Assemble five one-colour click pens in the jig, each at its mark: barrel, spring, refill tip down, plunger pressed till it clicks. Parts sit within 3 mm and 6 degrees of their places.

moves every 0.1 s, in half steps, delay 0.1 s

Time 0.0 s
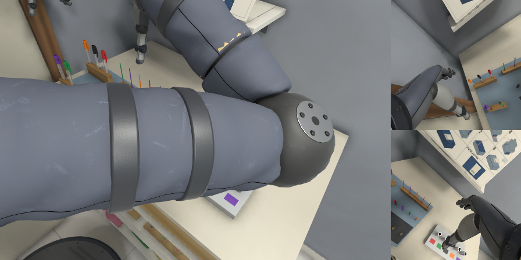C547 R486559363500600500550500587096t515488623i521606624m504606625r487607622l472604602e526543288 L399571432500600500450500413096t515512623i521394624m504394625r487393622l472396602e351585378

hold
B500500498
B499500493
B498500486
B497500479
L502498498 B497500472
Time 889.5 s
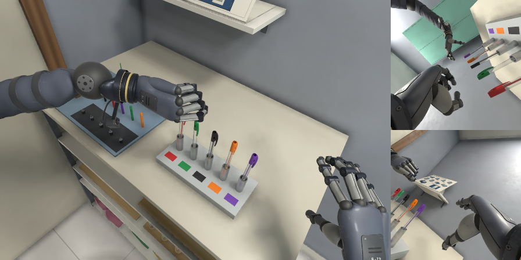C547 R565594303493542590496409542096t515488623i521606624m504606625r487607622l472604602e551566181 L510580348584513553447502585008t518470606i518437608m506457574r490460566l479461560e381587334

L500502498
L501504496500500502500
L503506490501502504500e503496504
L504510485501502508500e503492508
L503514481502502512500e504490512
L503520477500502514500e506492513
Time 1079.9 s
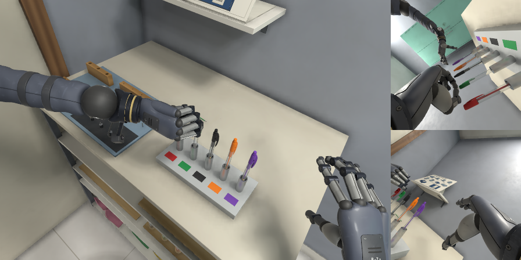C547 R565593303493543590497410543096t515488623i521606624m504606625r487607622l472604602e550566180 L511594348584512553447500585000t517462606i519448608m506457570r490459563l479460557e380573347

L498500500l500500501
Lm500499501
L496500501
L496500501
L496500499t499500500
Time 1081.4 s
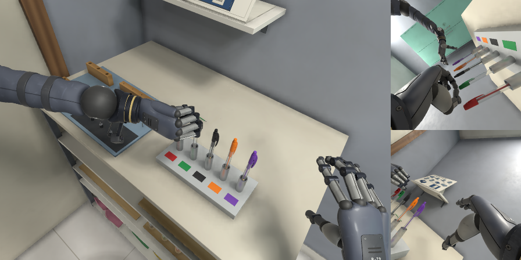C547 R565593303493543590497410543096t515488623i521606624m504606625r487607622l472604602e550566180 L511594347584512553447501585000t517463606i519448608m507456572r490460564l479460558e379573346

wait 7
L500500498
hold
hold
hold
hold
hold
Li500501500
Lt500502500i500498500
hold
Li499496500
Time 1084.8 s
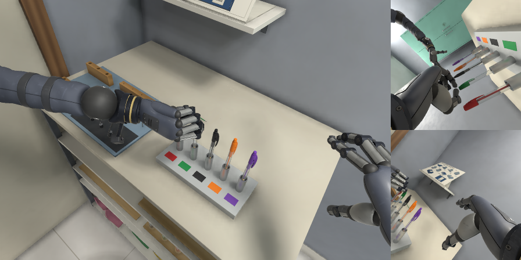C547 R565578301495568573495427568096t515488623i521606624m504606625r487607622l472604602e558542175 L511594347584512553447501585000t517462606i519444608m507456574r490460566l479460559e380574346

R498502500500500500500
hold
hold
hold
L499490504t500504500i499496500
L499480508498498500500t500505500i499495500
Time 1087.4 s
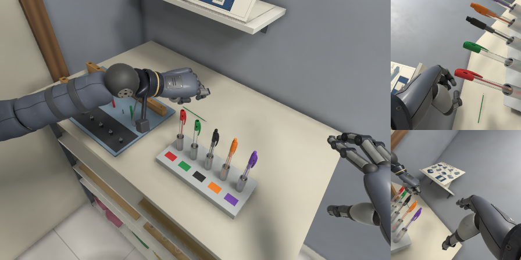C547 R565579301495568573495427568096t515488623i521606624m504606625r487607622l472604602e558542175 L508605378531578554408540495004t517467606i518439608m507456574r490460566l479460559e396593328

L499522533472476502500
L499520533470476502500
L498520531470476502500
L499522533472476502500
L497530537472476502500
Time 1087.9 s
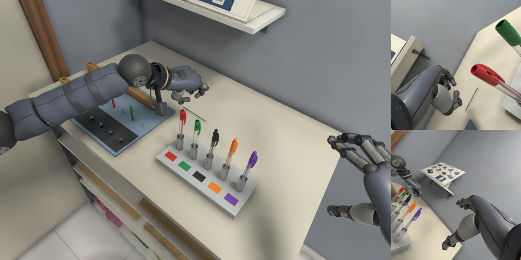C547 R565579301495568573495427568096t515488623i521606624m504606625r487607622l472604602e558542175 L507613387518592534413531462004t517467606i518439608m507456574r490460566l479460559e408593327

L496538541472476502500
L496540539470476502500
L497538537470476502500e528478524
L497538537472476502500e526474528
L495542537472476502500e526470528
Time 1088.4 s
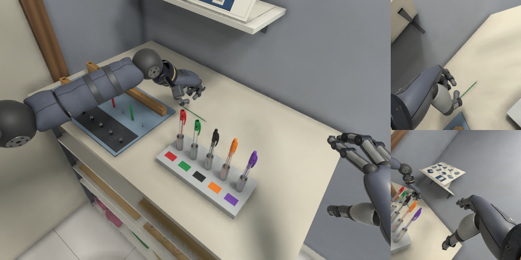C547 R565579301495568573495427568096t515488623i521606624m504606625r487607622l472604602e558542175 L506622396511598513422517440004t517467606i518439608m507456574r490460566l479460559e415590330

L497542535474478502500e526466528
L497538533476482502500e528468524
L497530523482486501500e526478514
L498520512490490501500
L499510506496496501500
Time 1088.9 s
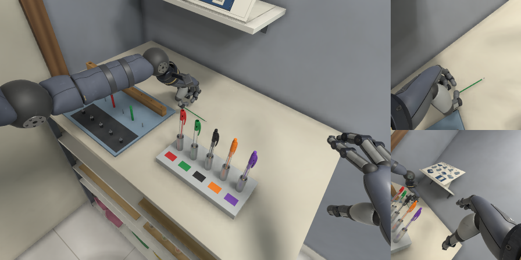C547 R565579301495568573495427568096t515488623i521606624m504606625r487607622l472604602e558542175 L505632403510599493434501425004t517467606i518439608m507456574r490460566l479460559e422582337

hold
L500498500500500500500
hold
L500502500
L498510500
L498518500
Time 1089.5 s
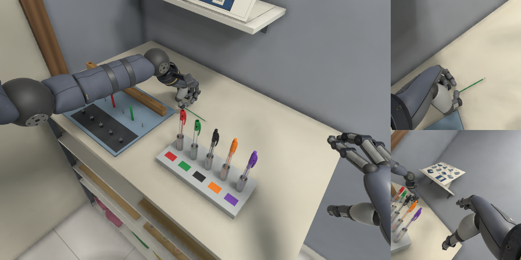C547 R565579301495568573495427568096t515488623i521606624m504606625r487607622l472604602e558542175 L505634403509599492434500424004t517467606i518439608m507456574r490460566l479460559e424581337

L500524500
L500526500
L500524500
L500520498
hold
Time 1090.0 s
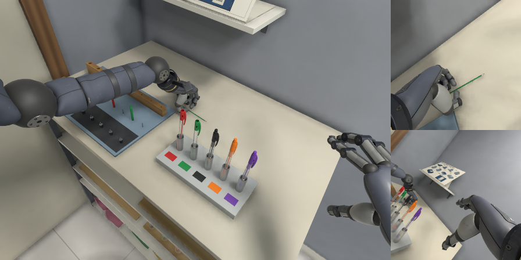C547 R565579301495568573495427568096t515488623i521606624m504606625r487607622l472604602e558542175 L505639403509599492434500424004t517467606i518439608m507456574r490460566l479460559e425581337

L498506498
Lt500496500i500504500
hold
Lt500496500i500505500
Li500505500
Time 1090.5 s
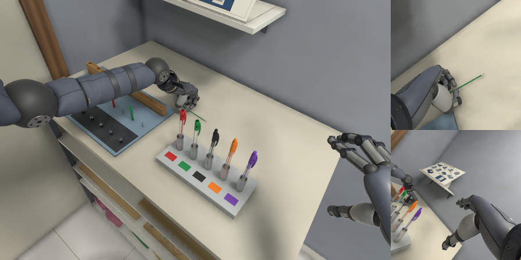C547 R565579301495568573495427568096t515488623i521606624m504606625r487607622l472604602e558542175 L505640404510599493434501424000t517464606i518442607m507456574r490460566l479460559e425581336

hold
Lt500499500i500504500
Lt500498500i500504500
Lt500497501
Lt500500501
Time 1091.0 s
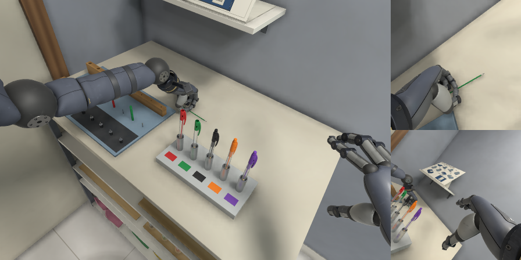C547 R565579301495568573495427568096t515488623i521606624m504606625r487607622l472604602e558542175 L505640403510599493434501424000t517461606i519448608m507456574r490460566l479460559e425581336

Lt500499499i500501499
Lt501498498i501503498m500500497r500500497l500500497
hold
Lt501497499i501504499m500500497r500500497
Lt500497499m500500497r500500497l500500498
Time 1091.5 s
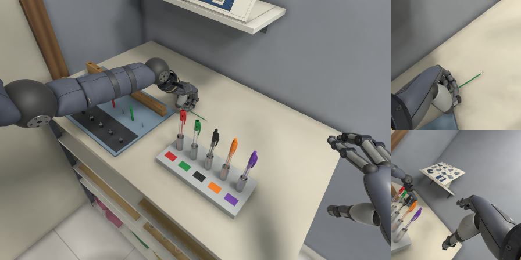C547 R565579301495568573495427568096t515488623i521606624m504606625r487607622l472604602e558542175 L505640404510599492434501424000t518461606i520448607m507456571r490460563l479460557e425581336

hold
Li500503498m500500497r500500497l501499498
L502504498
L506502497m500500497r500499498l500499498
L509500495
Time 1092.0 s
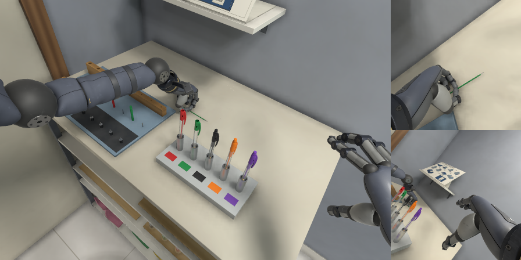C547 R565578301495568573495427568096t515488623i521606624m504606625r487607622l472604602e558542175 L505640403509599492434500424000t518461606i519448607m507456567r490460560l479459554e425581336

L515500494
L519500493m500500499r500499499l500500499
L519500493
L515502494
L513502494
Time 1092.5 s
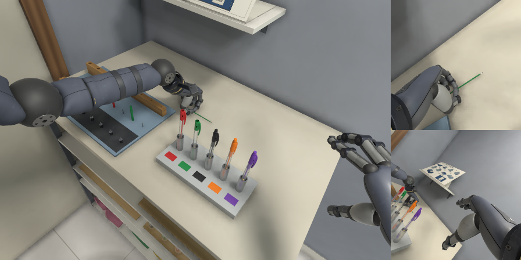C547 R565579301495568573495427568096t515488623i521606624m504606625r487607622l472604602e558542175 L510640402509599492434500425000t518461606i519448607m507456565r490458558l478459552e429580336

L508504497
hold
L500504500
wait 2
Lt500498499i500502499
Lt500499500i500501500
Lt500502500i500498500
Lt500503500i500497500
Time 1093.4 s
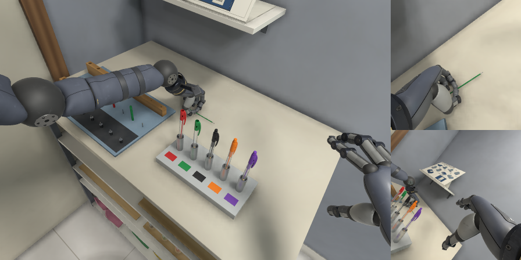C547 R565578301495568573495427568096t515488623i521606624m504606625r487607622l472604602e558542175 L511640401509599492434500424000t518462606i519448607m507456565r490458558l478459552e430579336

Lt500505500i499495500
Lt500507501i499491501m500500502r500500502l500500502
Lt500507501i498490501m500501506r500501504l500500503
Lt500506502i499492501m500500506l500501503
Lt500505502i499495501m499500506r500500504l500500503
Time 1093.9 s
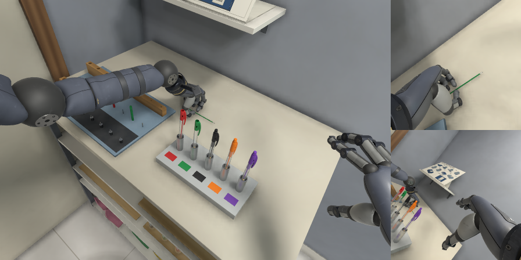C547 R565579301495568573495427568096t515488623i521606624m504606625r487607622l472604602e558542175 L511640401509599492434500425004t517468605i518440607m507456567r490459560l478459554e430579336

Lt500501501i500499501m499500504r500501505l501501504
Lt500497499i500504499m500500501r500500502l501501502
Li501505499m500500497r500500497l501500498
Lr500500497
L498498500t500498500m500500497r500500497
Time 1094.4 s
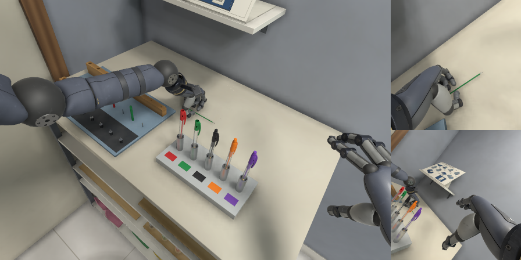C547 R565579301495568573495427568096t515488623i521606624m504606625r487607622l472604602e558542175 L511640401509599492434500425005t518468605i518439607m506457572r490459564l479460557e430579336

L498488502t500498500i500502500m500500497r500500497l500500498
L500480502500498500500t500498500m500500497l500500498
L500476502t500501501i499497501m500500506r499500505l500501505
L498482500
Lr500499504
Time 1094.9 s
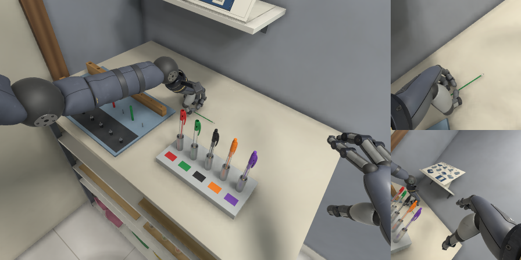C547 R565579301495568573495427568096t515488623i521606624m504606625r487607622l472604602e558542175 L511637401509599492435500424001t518465605i518441607m506457569r490460561l479460555e429579336

L500498500t500501501r500500502
hold
hold
L491502505502496502500
L481504511505492503500
L476506516505492505500
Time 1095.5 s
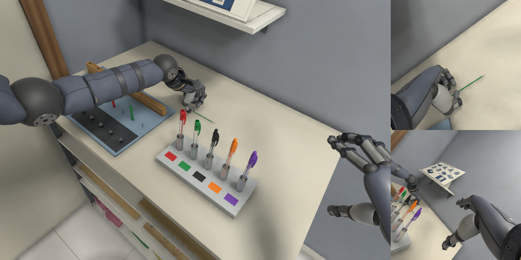C547 R565579301495568573495427568096t515488623i521606624m504606625r487607622l472604602e558542175 L510636402509599493436500423004t517467607i518438607m506457574r490460566l479461560e429580336

L480506515503492506500
L487504508
hold
L498500500
hold
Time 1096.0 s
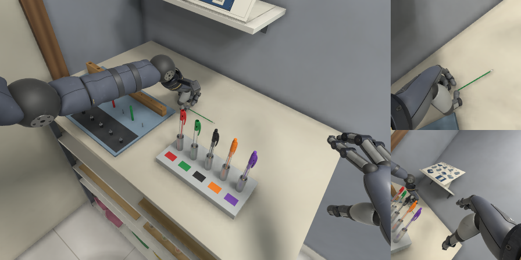C547 R565579301495568573495427568096t515488623i521606624m504606625r487607622l472604602e558542175 L506637405506600495440500420004t517467607i518438607m506457574r490460566l479461560e427580336

hold
L500506500502500500500
L500514500
L500518500
L500516500
hold
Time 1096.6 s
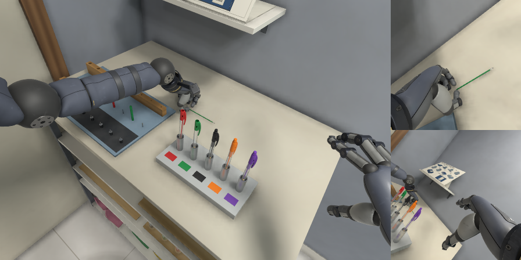C547 R565579301495568573495427568096t515488623i521606624m504606625r487607622l472604602e558542175 L506639405506600496440501420004t517467607i518438607m506457574r490460566l479461560e428580336

hold
L500506500t500496500i500504500
hold
Li500504500
Li500504501
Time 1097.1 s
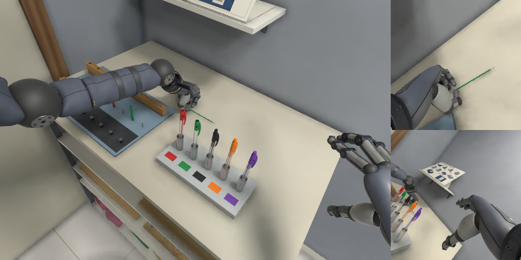C547 R565578301495568573495427568096t515488623i521606624m504606625r487607622l472604602e558542175 L506640405506600497440501420000t517464606i518441607m506457574r490460566l479461560e428580336

Li500504501
Lt500499500i500504500
Lt500498500i500505500
Lt500498500
Lt500497500i500503500
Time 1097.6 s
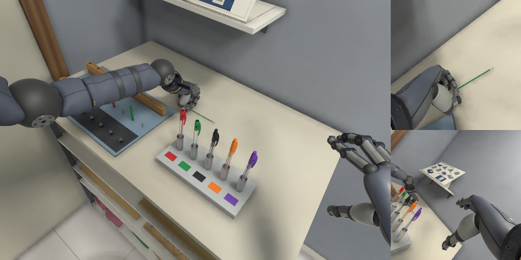C547 R565579301495568573495427568096t515488623i521606624m504606625r487607622l472604602e558542175 L506640405506600497440501420000t517462606i519446607m506457574r490460566l479461560e428580336

Lt500496500
Lt500499500i500500501
Lt500499499i500502499m500500499r500500499l500500499
Lt501498498i501504498m500500497r500500497l500500497
Ll501500497
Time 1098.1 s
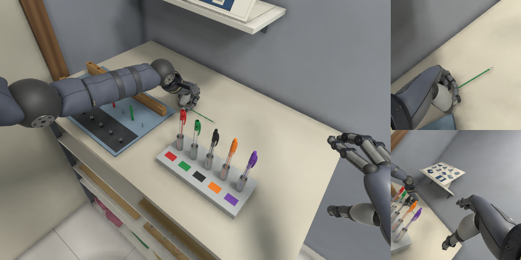C547 R565578301495568573495427568096t515488623i521606624m504606625r487607622l472604602e558542175 L506640405506600497440501420000t517460606i519447608m506457574r490460566l479461559e428580336

L498500498t501497498m500500497r500500497
L497494496m500500497r500500497l501499498
L500488498m500500497l500500498
L500482500m500500497r500500497l500500498
L500480500m500500497l500500498
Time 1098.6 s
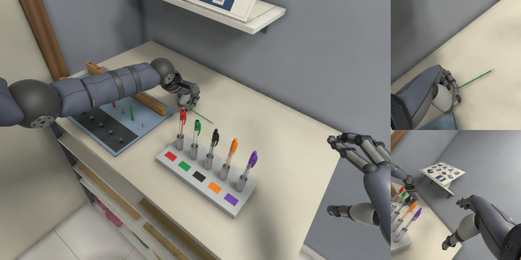C547 R565579301495568573495427568096t515488623i521606624m504606625r487607622l472604602e558542175 L506639405506600496440501420000t518461606i519448608m506457569r490460561l479460556e427581336

L498480500
L500482500m500499498r500499498l500499498
L500484500
L500488500
Lm500500499r500499499l500499499
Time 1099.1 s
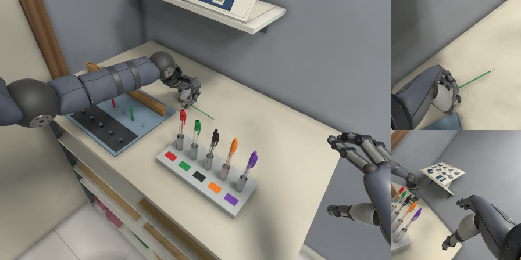C547 R565579301495568573495427568096t515488623i521606624m504606625r487607622l472604602e558542175 L506634405506600496440501420000t518461606i519448608m506456565r490459558l478460553e426581336

hold
hold
L500486500
L500466500
L500440500
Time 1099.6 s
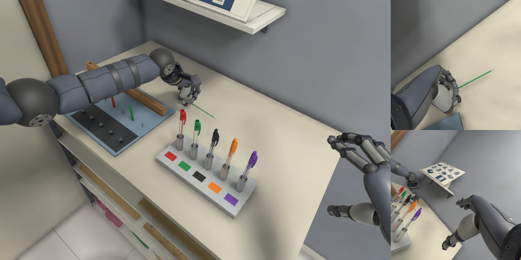C547 R565579301495568573495427568096t515488623i521606624m504606625r487607622l472604602e558542175 L506631405506600496440501420000t518461606i519448608m506456564r490459557l478459552e426581337

L500420500
L500402500
L500392500
L502388498e498466531
L501392494500500502500e500464530
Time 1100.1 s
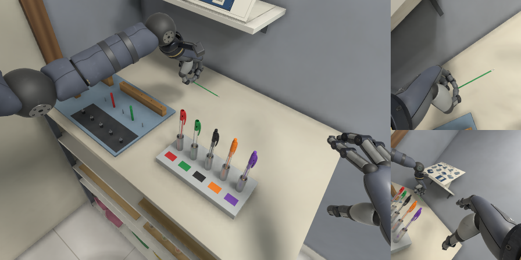C547 R565579301495568573495427568096t515488623i521606624m504606625r487607622l472604602e558542175 L506607405506600497440501420000t518461606i519448608m506456564r490459557l478459552e425577340

L502408488505506505500e501472522
L503428479511516506500
L505446477518522510500
L504456475520526511500
L504460473522528513500
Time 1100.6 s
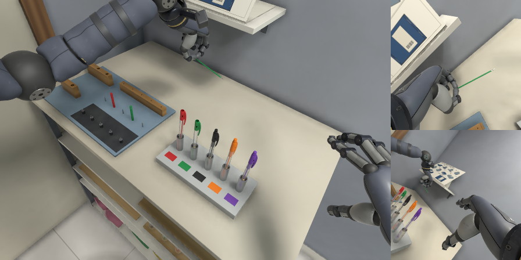C547 R565579301495568573495427568096t515488623i521606624m504606625r487607622l472604602e558542175 L507586401500600507431505428000t518461606i519448608m506456564r490459557l478459552e425571346

L504462471522530513500
L504464469522530511500
L504464469522528511500
L504466469522528513500
L504464469522528513500
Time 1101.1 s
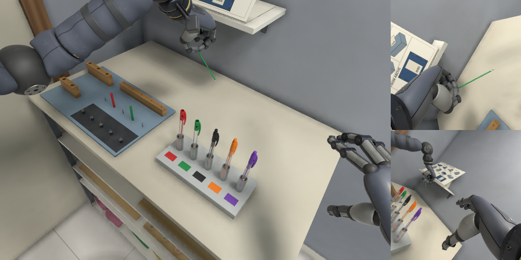C547 R565579301495568573495427568096t515488623i521606624m504606625r487607622l472604602e558542175 L507576393494596528414509450000t518461606i519448608m506456564r490459557l478459552e422570348

L504464469520528511500
L504466469520528511500
L503468467522528511500
L503472467522528511500
L503474467522528513500
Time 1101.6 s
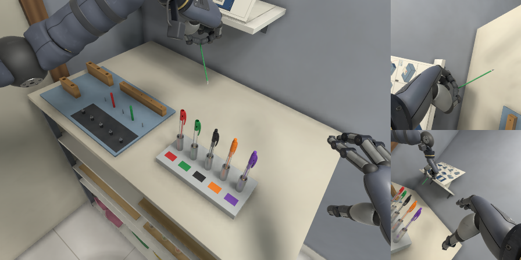C547 R565579301495568573495427568096t515488623i521606624m504606625r487607622l472604602e558542175 L508567386494587549403507476000t518461606i519448608m506456564r490459557l478459552e420567350

L501478467522528513500
L501482465522528509500
L501486465523526505500
L501488465524526498500
L499492466523526493500
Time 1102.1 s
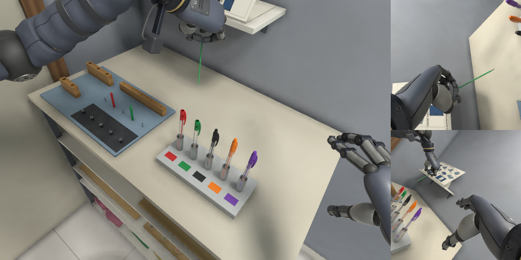C547 R565579301495568573495427568096t515488623i521606624m504606625r487607622l472604602e558542175 L509561377503574567400501502000t518461606i519448608m506456564r490459557l478459552e418565352

L499494464523526489500
L499498464523526489500
L499500464525526488500
L501504464525526488500
L501506464523526489500
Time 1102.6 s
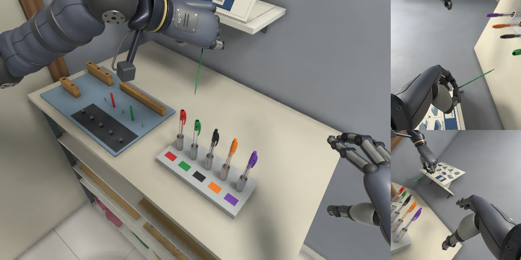C547 R565579301495568573495427568096t515488623i521606624m504606625r487607622l472604602e558542175 L510560368527556578404508528000t518461606i519448608m506456564r490459557l478459552e407570351

L499506464523526489500
L499508464525526488500
L499508466525524488500
L501508465525524488500
L501508465525526488500
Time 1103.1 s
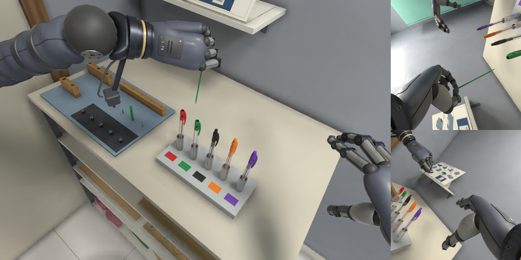C547 R565579301495568573495427568096t515488623i521606624m504606625r487607622l472604602e558542175 L511560358550534579414509551000t518461606i519448608m506456564r490459557l478459552e396574349

L499510468525526488500
L498512474523526491500
L498514476519522491500
L501520480515516492500
L502526486510510497500
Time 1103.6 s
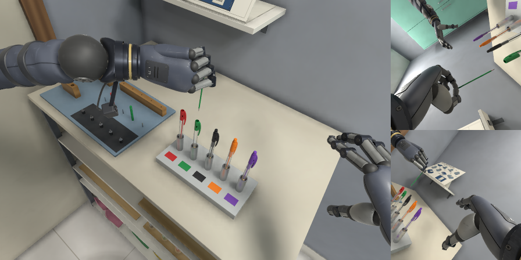C547 R565579301495568573495427568096t515488623i521606624m504606625r487607622l472604602e558542175 L512563350570512570429504570000t518461606i519448608m506456564r490459557l478459552e385575347

L501530490
L501520496500500500500
hold
L500500500
Lt500497499i501504497r500499500
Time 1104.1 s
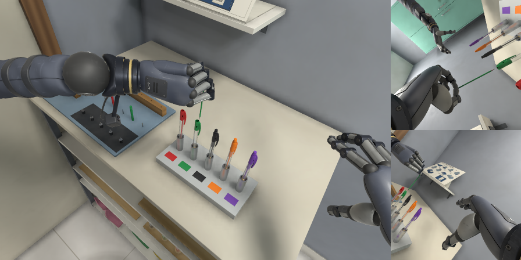C547 R565579301495568573495427568096t515488623i521606624m504606625r487607622l472604602e558542175 L512568348571510569430503572000t518461606i519448608m506456564r490459557l478459552e384577345

L498500500
L492506499500500498500
L488514500499500496500
L490526499
L496540501
